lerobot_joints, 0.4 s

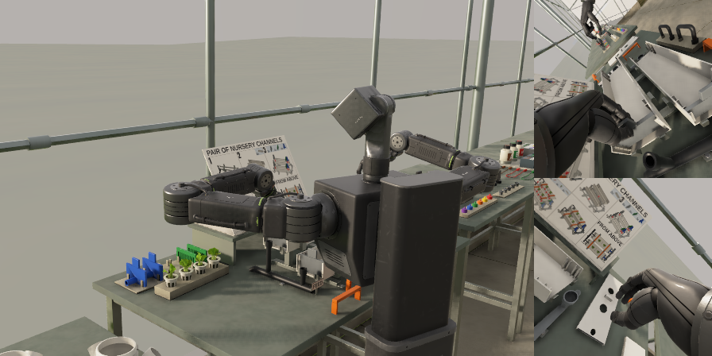R joints 111 82 -97 104 95 -57 2, 522 -380 1054, 13 5 -99, 93 34 14, 20, tips 12 23 105, 20 56 105, 5 56 105, -8 34 55, -18 33 49. L joints 91 47 -87 123 85 -56 11, 432 43 976, 2 0 -100, -39 92 -1, 1, tips 13 -32 105, 22 -44 106, 5 -46 105, -9 -36 47, -18 -35 43. Torso joints 670. Base. Camera -983 931 1545, 83 -50 -24, -51 -86 2
{"right_j1.pos": 110.7, "right_j2.pos": 82.4, "right_j3.pos": -97.2, "right_j4.pos": 103.5, "right_j5.pos": 94.7, "right_j6.pos": -57.2, "right_j7.pos": 1.9, "right_grip.pos": 24, "right_thumb_x.pos": 12.3, "right_thumb_y.pos": 23.4, "right_thumb_z.pos": 104.6, "right_index_x.pos": 20.0, "right_index_y.pos": 55.7, "right_index_z.pos": 105.2, "right_middle_x.pos": 5.5, "right_middle_y.pos": 55.7, "right_middle_z.pos": 105.0, "right_ring_x.pos": -8.5, "right_ring_y.pos": 33.8, "right_ring_z.pos": 55.4, "right_little_x.pos": -18.2, "right_little_y.pos": 33.1, "right_little_z.pos": 49.5, "left_j1.pos": 90.8, "left_j2.pos": 46.7, "left_j3.pos": -86.5, "left_j4.pos": 122.8, "left_j5.pos": 84.7, "left_j6.pos": -56.3, "left_j7.pos": 11.2, "left_grip.pos": 1, "left_thumb_x.pos": 13.2, "left_thumb_y.pos": -31.6, "left_thumb_z.pos": 104.7, "left_index_x.pos": 22.2, "left_index_y.pos": -44.1, "left_index_z.pos": 105.9, "left_middle_x.pos": 5.2, "left_middle_y.pos": -46.2, "left_middle_z.pos": 105.2, "left_ring_x.pos": -8.6, "left_ring_y.pos": -35.9, "left_ring_z.pos": 46.8, "left_little_x.pos": -18.1, "left_little_y.pos": -34.6, "left_little_z.pos": 42.9, "t1.pos": 670.3, "forward.pos": 0.0, "left.pos": 0.0, "turn_left.pos": 0.0}

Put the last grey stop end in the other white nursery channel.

{"right_j1.pos": 110.7, "right_j2.pos": 82.4, "right_j3.pos": -97.2, "right_j4.pos": 103.6, "right_j5.pos": 94.6, "right_j6.pos": -57.2, "right_j7.pos": 1.9, "right_grip.pos": 24, "right_thumb_x.pos": 12.4, "right_thumb_y.pos": 23.5, "right_thumb_z.pos": 104.6, "right_index_x.pos": 20.0, "right_index_y.pos": 55.8, "right_index_z.pos": 105.2, "right_middle_x.pos": 5.5, "right_middle_y.pos": 55.7, "right_middle_z.pos": 104.9, "right_ring_x.pos": -8.5, "right_ring_y.pos": 33.9, "right_ring_z.pos": 54.7, "right_little_x.pos": -18.0, "right_little_y.pos": 33.1, "right_little_z.pos": 49.5, "left_j1.pos": 90.2, "left_j2.pos": 46.8, "left_j3.pos": -86.8, "left_j4.pos": 122.9, "left_j5.pos": 83.9, "left_j6.pos": -55.9, "left_j7.pos": 11.1, "left_grip.pos": 0, "left_thumb_x.pos": 13.2, "left_thumb_y.pos": -30.6, "left_thumb_z.pos": 104.7, "left_index_x.pos": 22.1, "left_index_y.pos": -44.3, "left_index_z.pos": 106.0, "left_middle_x.pos": 5.3, "left_middle_y.pos": -46.2, "left_middle_z.pos": 105.3, "left_ring_x.pos": -8.9, "left_ring_y.pos": -35.3, "left_ring_z.pos": 47.2, "left_little_x.pos": -17.6, "left_little_y.pos": -33.8, "left_little_z.pos": 43.6, "t1.pos": 670.3, "forward.pos": 0.0, "left.pos": 0.0, "turn_left.pos": 0.0}
